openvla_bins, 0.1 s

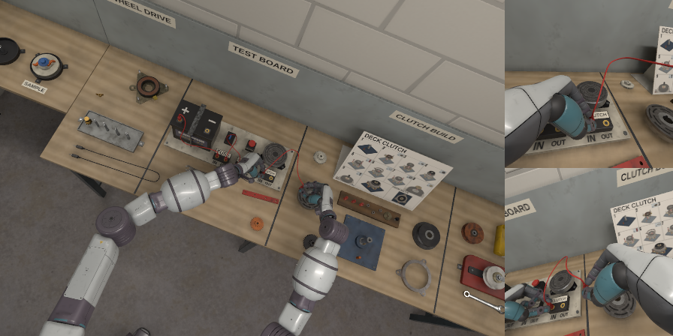R 220 88 1503, -65 -23 73, 63 -69 35, 0, tips 22 45 152, 25 71 154, 9 56 78. L 42 17 1614, 45 41 79, -25 91 -33, 0, tips 23 -43 153, 25 -68 155, 9 -55 79. Base. Camera 1585, 15 -30 -94

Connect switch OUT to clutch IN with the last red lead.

128 128 128 128 128 128 0 128 128 128 128 128 128 128 128 128 128 128 128 128 128 128 0 128 128 128 128 128 128 128 128 128 128 128 128
